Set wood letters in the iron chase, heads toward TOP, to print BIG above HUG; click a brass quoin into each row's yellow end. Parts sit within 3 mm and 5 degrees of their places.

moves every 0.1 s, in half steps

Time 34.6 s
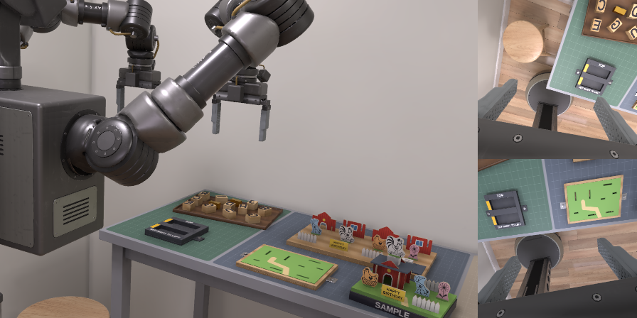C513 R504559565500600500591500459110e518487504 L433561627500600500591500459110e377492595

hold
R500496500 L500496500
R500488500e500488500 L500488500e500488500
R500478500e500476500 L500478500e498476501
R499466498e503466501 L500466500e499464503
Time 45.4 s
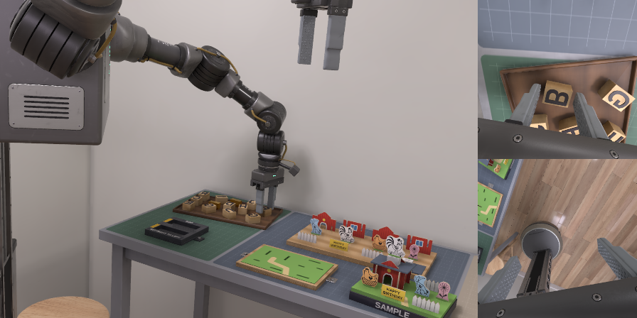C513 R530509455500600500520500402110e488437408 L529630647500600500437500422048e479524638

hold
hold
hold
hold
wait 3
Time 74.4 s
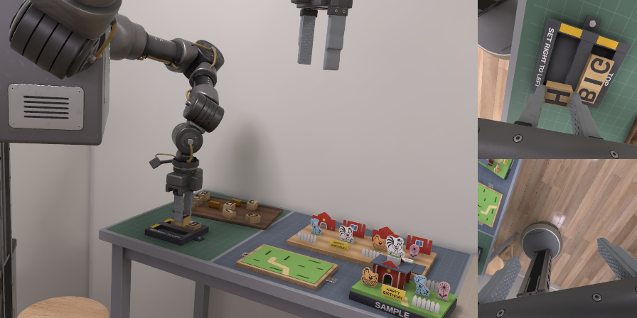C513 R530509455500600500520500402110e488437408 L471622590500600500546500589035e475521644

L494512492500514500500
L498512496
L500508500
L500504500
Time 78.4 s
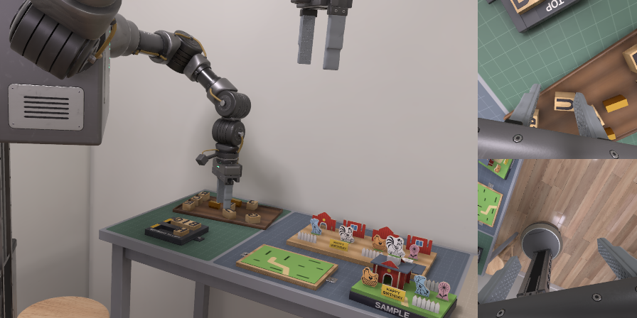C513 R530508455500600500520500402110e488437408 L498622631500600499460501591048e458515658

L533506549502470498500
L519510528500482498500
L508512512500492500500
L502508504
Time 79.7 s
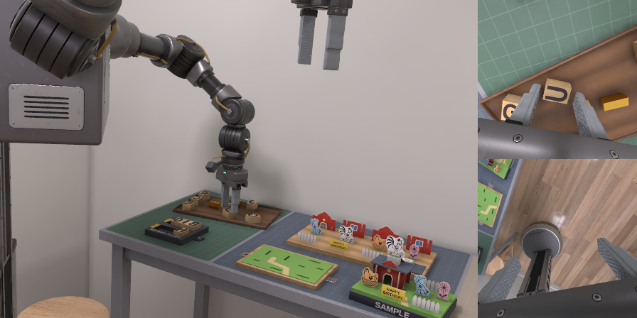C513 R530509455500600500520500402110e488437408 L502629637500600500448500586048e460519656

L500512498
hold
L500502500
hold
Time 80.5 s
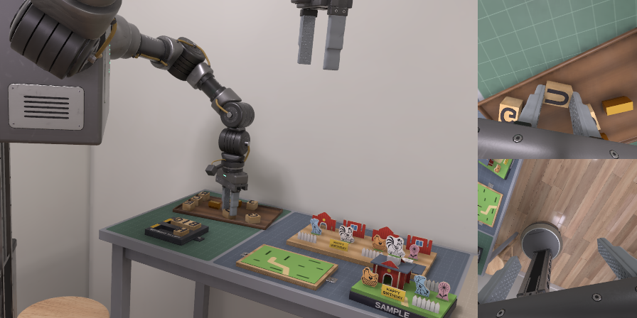C513 R530509455500600500520500402110e488437408 L502630636500600500448500586035e460520656

hold
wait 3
L500490500
L500480500
L500470500
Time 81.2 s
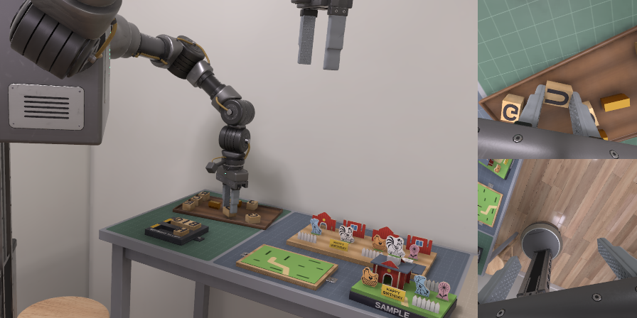C513 R530509455500600500520500402110e488437408 L502628636500600500448500585035e460519656

L498464498
L494464494500492500500
L486472486500480500500
L477482469500460500500
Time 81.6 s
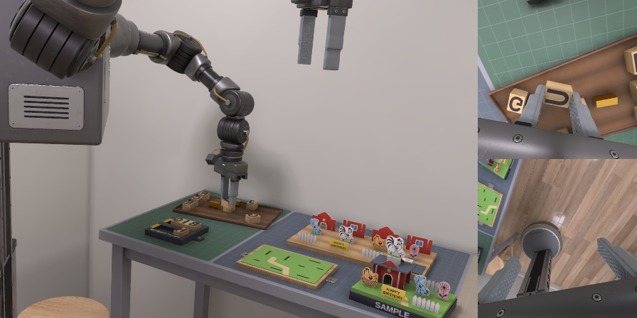C513 R530509455500600500520500402110e488437408 L500621634500600501440500580035e458515658

L463490455498440500500
L449496441498420500500e488508506
L441500433500408500500
L438500427500400500500
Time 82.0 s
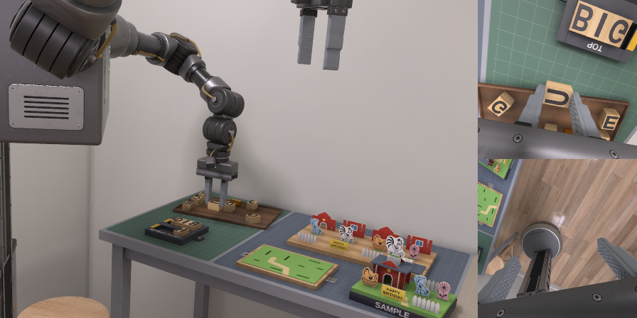C513 R530509455500600500520500402110e488437408 L490621622501600501406500534035e455517659

L438502427498400502500
L440502427498398502500e510522490
L440500427500400500500e520522484
L438500427500400500500e526524479
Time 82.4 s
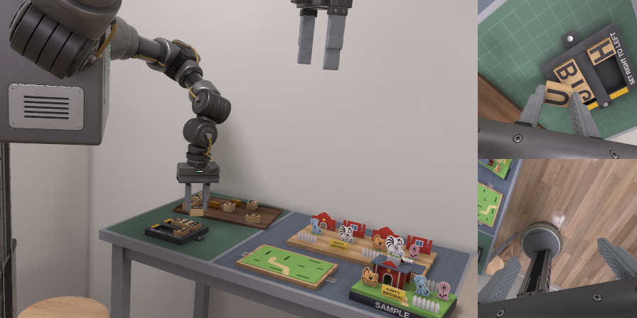C513 R530509455500600500520500402110e488437408 L477621607501600500406501465035e457522657

L440500429498400500500
L445500435498410502500
L455502445500426502500
L469506461500446502500
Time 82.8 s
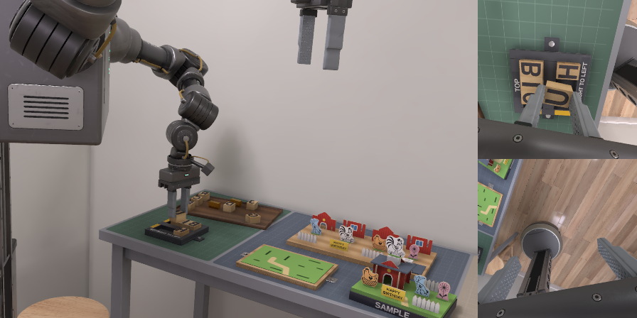C513 R530509455500600500520500402110e488437408 L467621594500600500442500419035e463528652

L480510478500466500500
L490512490500484500500
L496512498
hold
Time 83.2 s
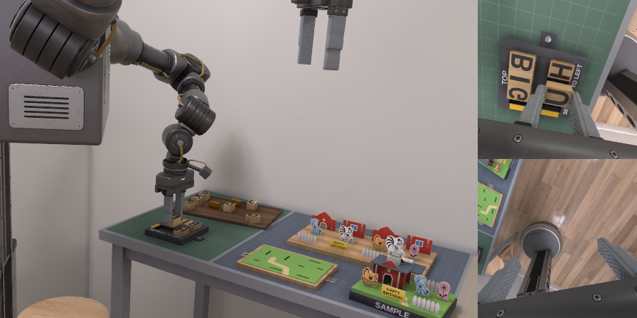C513 R530509455500600500520500402110e488437408 L465623593500600500451500413035e465531649

L500504502
L502502500
hold
hold
hold
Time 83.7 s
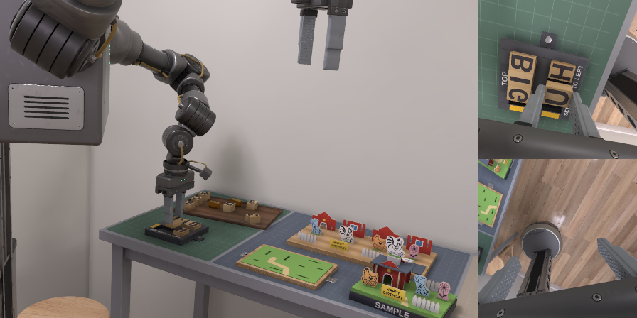C513 R530509455500600500520500402110e488437408 L465624593500600500450500413035e465532649

L498506500500498500500
L498512500
L500516500
L502514500
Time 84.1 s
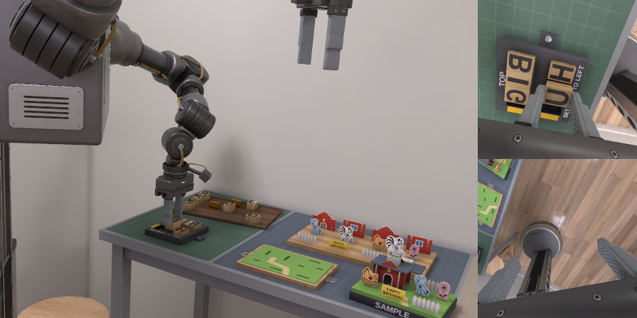C513 R530509455500600500520500402110e488437408 L465626593500600500451500413035e464533649

L500512500
L498512498
L500512498
L502514500
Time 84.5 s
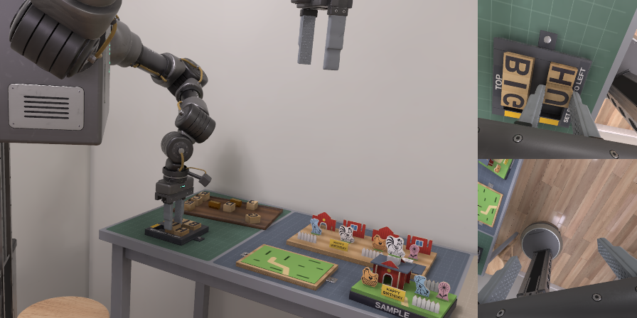C513 R530509455500600500520500402110e488437408 L465628592500600500451500413035e464535649

L502512500
L500510500
hold
L500502498
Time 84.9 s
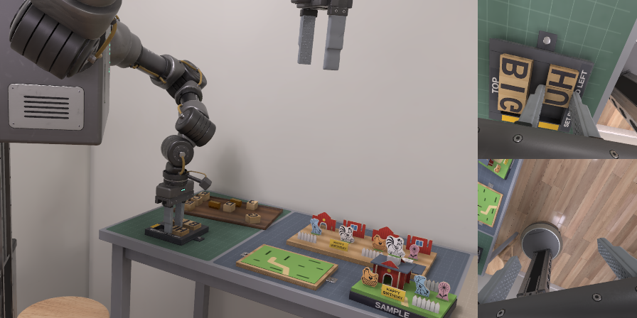C513 R530509455500600500520500402110e488437408 L465630592500600500451500413035e463536649

hold
hold
L502500500500500500513
hold
hold
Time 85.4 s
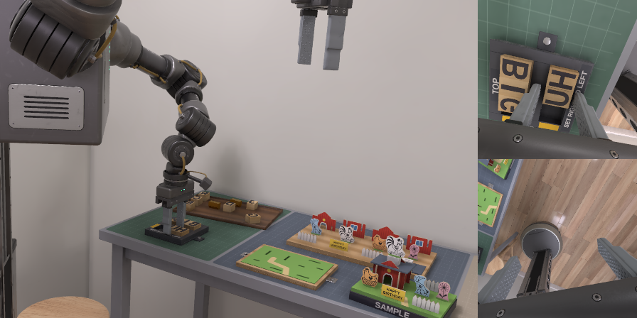C513 R530509455500600500520500402110e488437408 L466630592500600500451500413048e463536648

hold
L498494500e506490502
L498482500
L506470502
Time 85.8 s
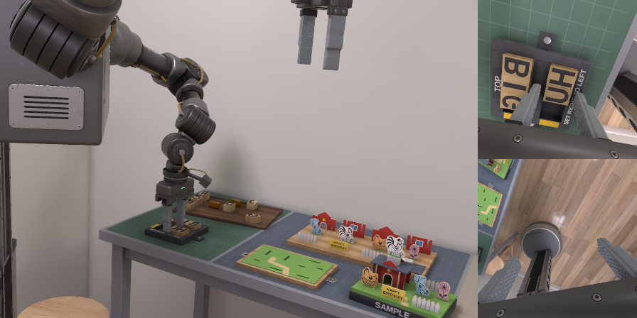C513 R530509455500600500520500402110e488437408 L466628592500600500451500413048e464535648

L516464508500504500500
L534470523500510500500
L553480537500516500500
L577488554500522500500
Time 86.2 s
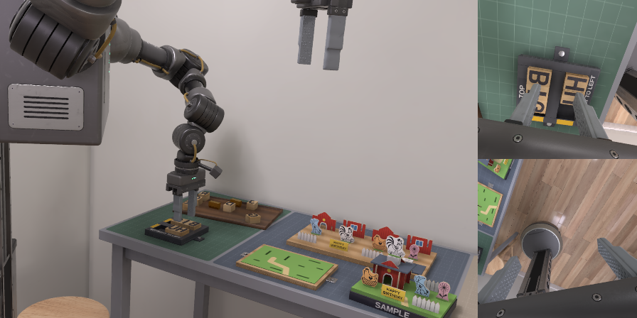C513 R530509455500600500520500402110e488437408 L474623598500600500444500417048e463528651

L595496566500528500500
L606498574500532500500e496468512
L608500574500532500500e508472502
L608500572500532498500e518478492
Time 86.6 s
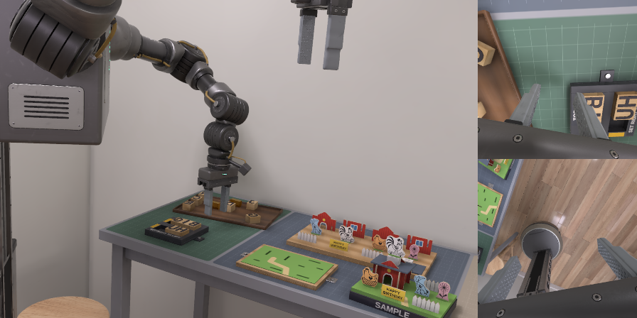C513 R530509455500600500520500402110e488437408 L495622613500600500428500431048e463522654

L610500572500534498500e526484485
L602498570500532498500e532486479
L589498562502526500500
L567502545502520500500
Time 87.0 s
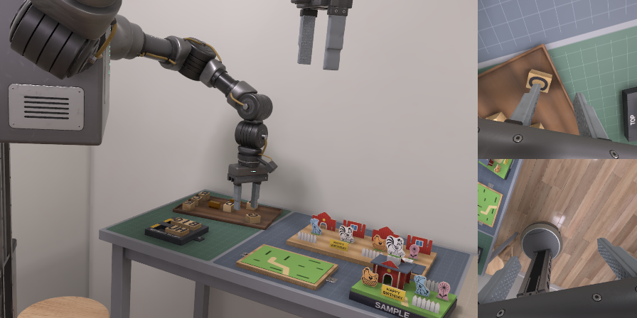C513 R530509455500600500520500402110e488437408 L515622626500600500415499447048e469519650

L543510529502514498500
L524512517
L508510506500502500500
L500506502
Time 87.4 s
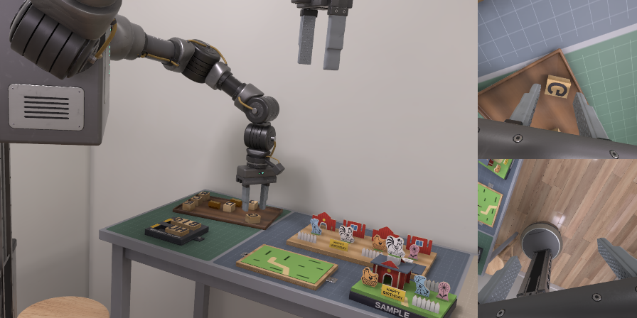C513 R530509455500600500520500402110e488437408 L520624629500600500413500451048e472520646

L498504500
hold
hold
hold
L500506498
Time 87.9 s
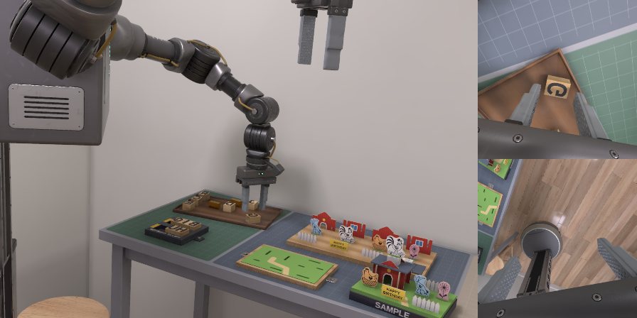C513 R530509455500600500520500402110e488437408 L520625629500600500413500451048e472521646

L500516498
L500522500
L500522500
L500518500
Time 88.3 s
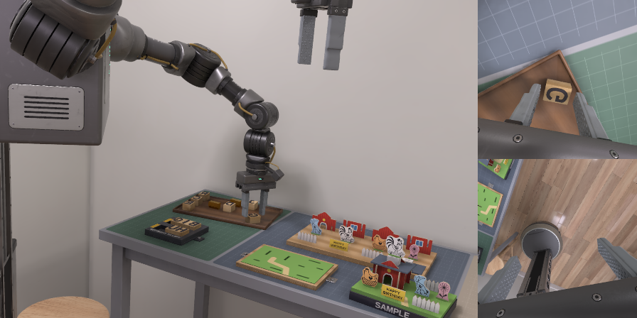C513 R530509455500600500520500402110e488437408 L520629629500600500413500451048e473523645

L500514500
hold
L500502500
hold
L500500500500498498477
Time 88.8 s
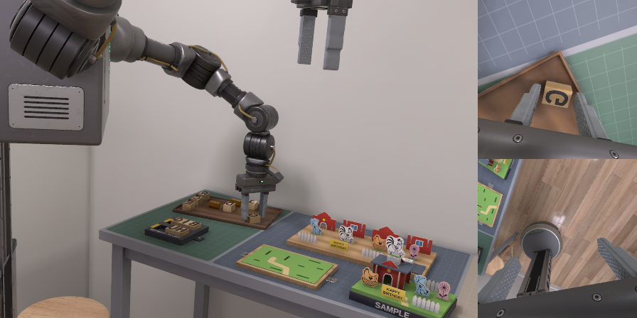C513 R530509455500600500520500402110e488437408 L520630629500600500413500451048e473525645

hold
L500498500500500500500
hold
L500500500
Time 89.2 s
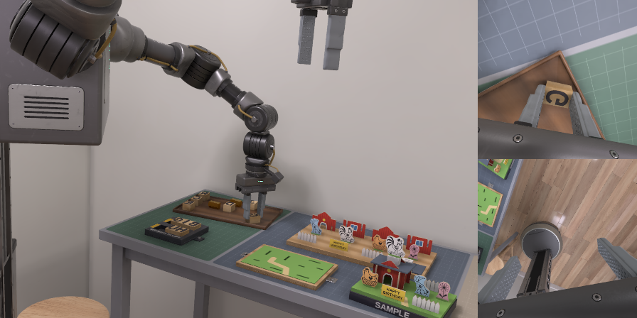C513 R530509455500600500520500402110e488437408 L520630629500600500413500451035e473525645

hold
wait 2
L500490500
L500480500
L500470500
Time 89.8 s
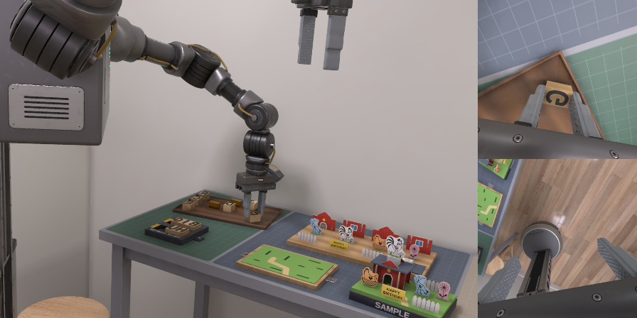C513 R530509455500600500520500402110e488437408 L520628629500600500413500451035e473523645

L496464498
L488464494500496500500
L474470485500494500500
L451484475500488500500e475490523
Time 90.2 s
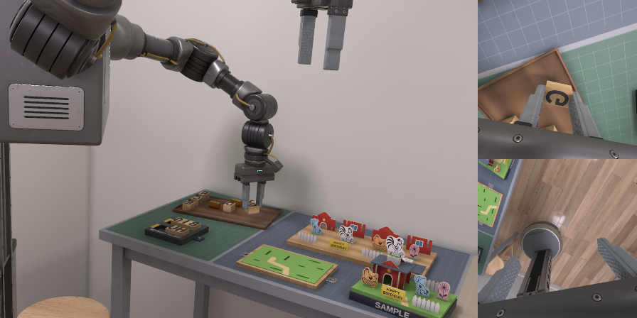C513 R530509455500600500520500402110e488437408 L518622628501600500414501449035e470520649

L427492460500482500500e465494529
L401498448500474502500e461504529
L385500435500470502500e459514527
L379500431498470500500e464516521
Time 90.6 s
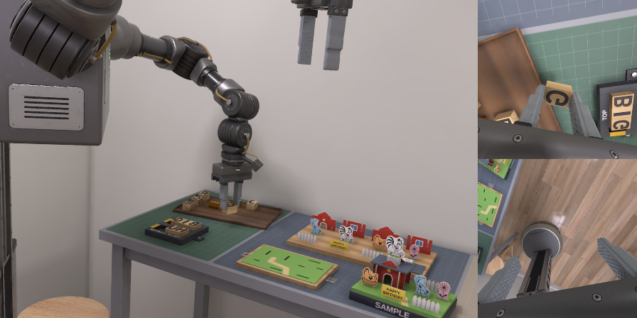C513 R530509455500600500520500402110e488437408 L499621618500600501424501435035e462520654

L377500431498468500500e472518513
L377500431498468502500e482522506
L379500433498468502500e494526496
L393502442500472502500
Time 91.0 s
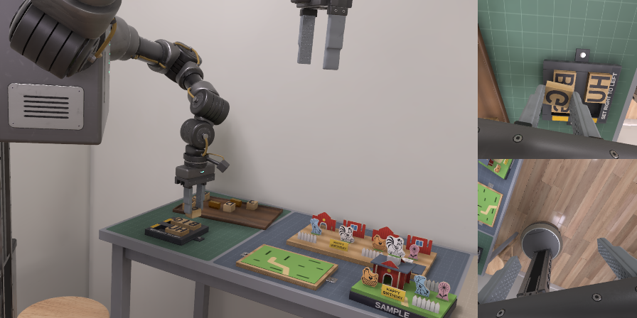C513 R530509455500600500520500402110e488437408 L474621604501600500440501420035e458524656

L411502450500476502500
L439506465500484502500
L460512479500490500500
L482514490
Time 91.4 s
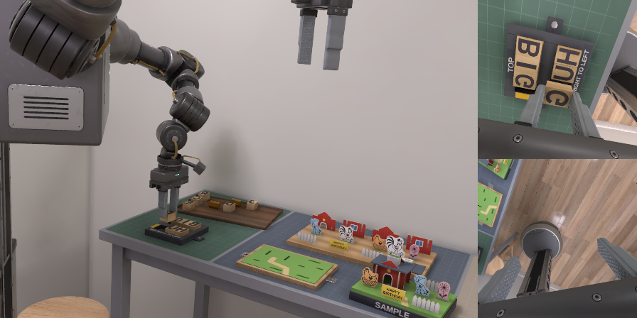C513 R530509455500600500520500402110e488437408 L460622596500600500450501413035e461530653

L494512496
L500508500
hold
hold
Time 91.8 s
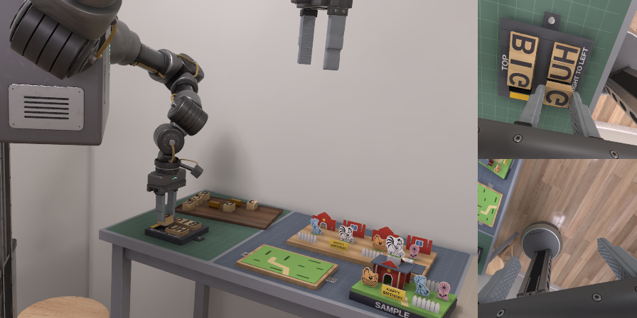C513 R530509455500600500520500402110e488437408 L460624596500600500451501413035e460532652

L500500500
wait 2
L500506502
L500512502
L500516502
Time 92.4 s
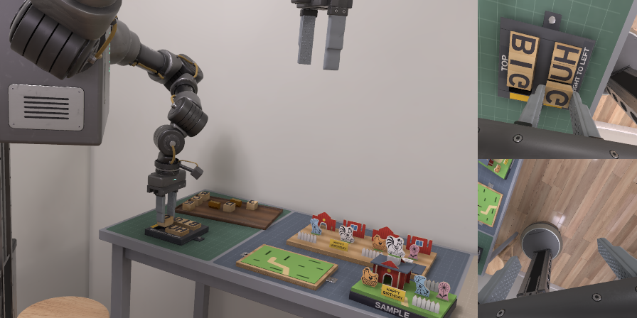C513 R530509455500600500520500402110e488438408 L460625596500600500451501413035e460533653

L500516500
L500514500
L500512500
L500512498
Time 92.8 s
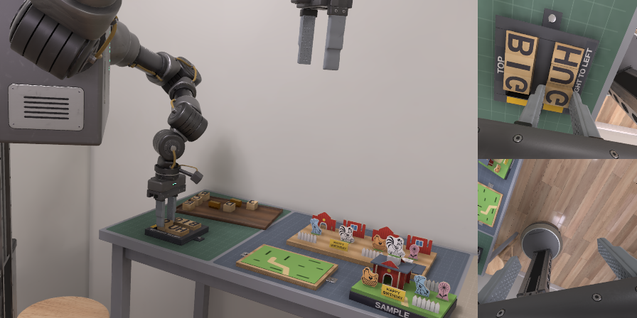C513 R530509455500600500520500402110e488437408 L460628596500600500451500413035e458535653

L502512498
L504512498
L502510500
hold
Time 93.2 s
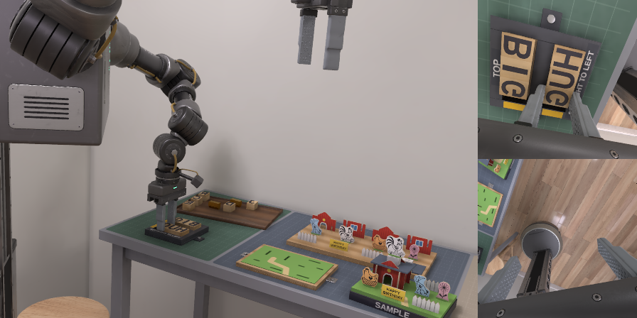C513 R530509455500600500520500402110e488437408 L460630596500600500451500413035e458536652

L500502500
hold
hold
L500502500500500500513
hold
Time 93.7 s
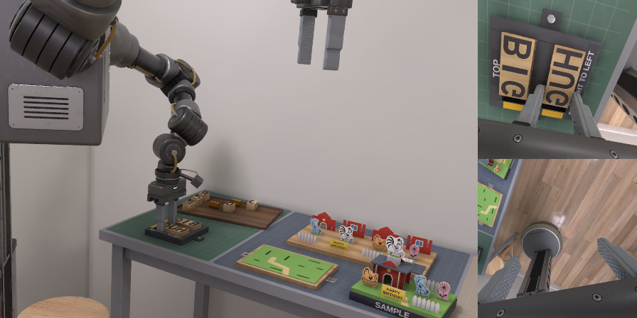C513 R530509455500600500520500402110e488438408 L460630596501600500451501413044e458536652

hold
hold
L500492500
L500480500
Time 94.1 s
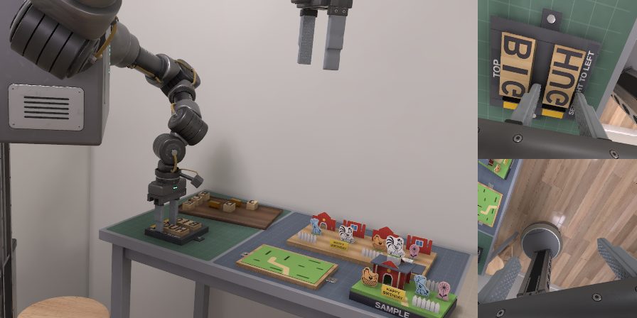C513 R530509455500600500520500402110e488438408 L460630596501600500451500413048e458536652

L504470504500496500500
L510466514500490500500
L523470535500478500500
L539478559500464500500
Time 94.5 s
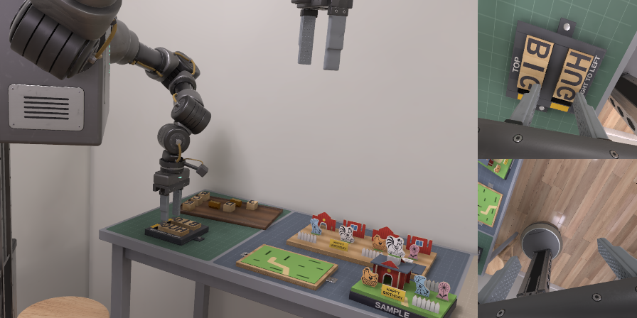C513 R530509455500600500520500402110e488437408 L463623600500600500461500408048e457531655

L554488583500450500500
L568494600500440500500e449456539
L574498610500432500500e459460529
L579498616500428500500
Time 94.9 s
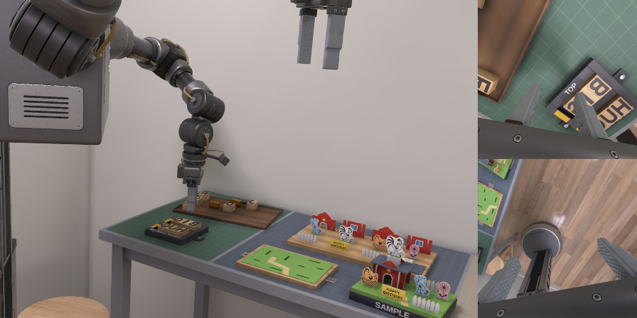C513 R530508455500600500520500402110e488437408 L477622621500600500504500400048e447522662

L577500616500430500500
L577500616500430500500
L577500616500428498500
L578498614500430498500
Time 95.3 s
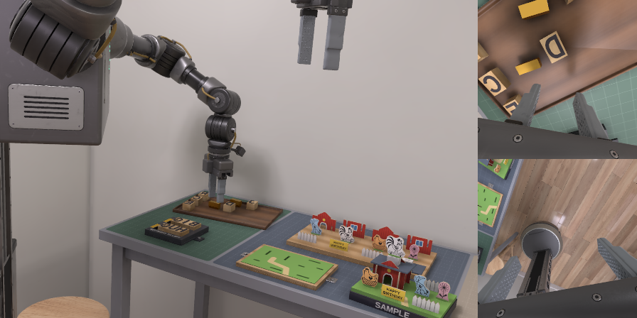C513 R530509455500600500520500402110e488437408 L493622645500600499552499415048e445520664

L572500606502434500500
L562500591502442500500
L548504569502456500500
L533508547502472498500
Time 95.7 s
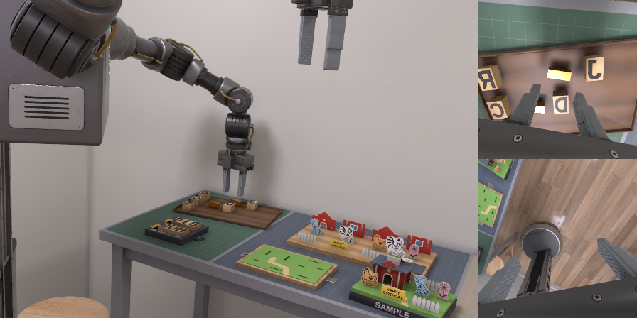C513 R530509455500600500520500402110e488437408 L505623662500600499580500440048e452522660

L515512524502486500500
L506510508
L502506502
hold
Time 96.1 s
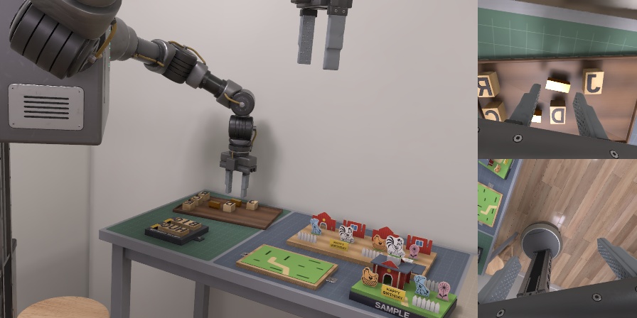C513 R530509455500600500520500402110e488437408 L506624664500600500582500443048e455523658

hold
hold
L498508498
L498516498
L498522498e508506494
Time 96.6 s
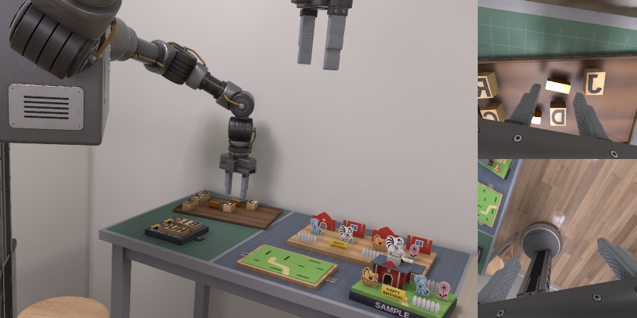C513 R530509455500600500520500402110e488437408 L506626664500600500582500443048e455524658

L500522500
L500518500500498498500
L500514500
hold
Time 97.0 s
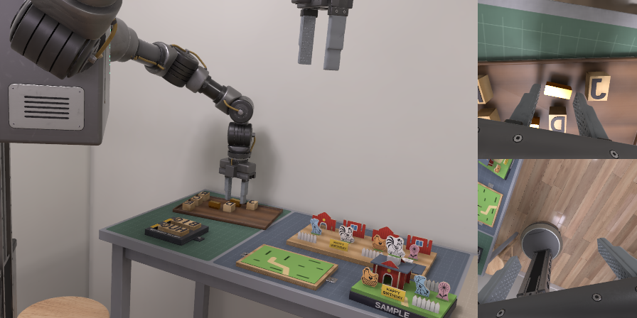C513 R530509455500600500520500402110e488437408 L506630664500600500582500443048e456526657

L500502500
hold
L500500500500500500477
hold
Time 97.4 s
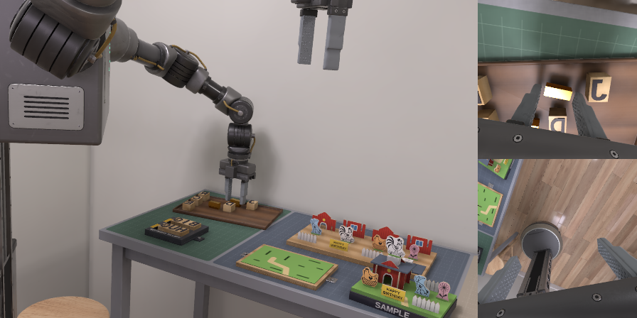C513 R530509455500600500520500402110e488437408 L506630664501600500582500443038e456526657

hold
hold
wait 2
L500490500
L500480500
